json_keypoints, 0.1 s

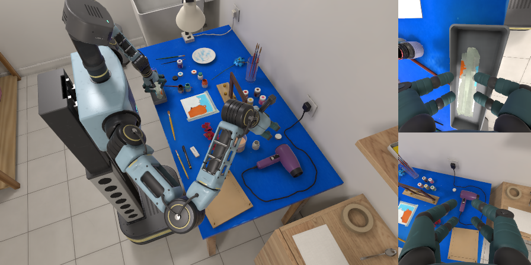R 519 -298 441, 62 17 -77, 26 -96 -1, 24, tips 19 -20 131, 19 20 131, -19 20 131, -19 -20 131. L 257 398 33, 25 1 -97, -97 -5 -25, 28, tips 19 21 109, 19 -24 110, -19 -22 109, -19 23 109. Base. Camera 161 -730 1185, 15 54 -83, 94 -34 -5
{"right": {"points": [445.5, -319.1, 533.6, 513.7, -277.0, 441.6, 525.2, -319.4, 441.3], "thumb": [18.9, -20.4, 130.7], "index": [18.6, 19.7, 131.4], "middle": [-18.6, 19.8, 131.0], "ring": [-18.6, -20.1, 130.9]}, "left": {"points": [226.8, 396.8, 148.6, 233.9, 396.3, 26.4, 280.7, 398.7, 38.7], "thumb": [18.6, 21.1, 109.3], "index": [18.6, -23.5, 109.6], "middle": [-18.6, -22.4, 109.4], "ring": [-18.6, 22.6, 109.2]}, "base": [0.0, 0.0, 0.000]}

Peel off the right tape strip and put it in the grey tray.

{"right": {"points": [445.3, -319.5, 533.6, 513.5, -277.4, 441.6, 525.0, -319.7, 441.2], "thumb": [18.9, -20.3, 130.6], "index": [18.6, 19.7, 131.5], "middle": [-18.6, 19.0, 130.6], "ring": [-18.6, -20.1, 131.1]}, "left": {"points": [242.8, 376.6, 163.7, 252.1, 376.2, 42.3, 290.6, 384.4, 52.0], "thumb": [18.6, 18.1, 109.3], "index": [18.6, -17.6, 109.6], "middle": [-18.6, -17.4, 108.7], "ring": [-18.6, 17.6, 109.2]}}
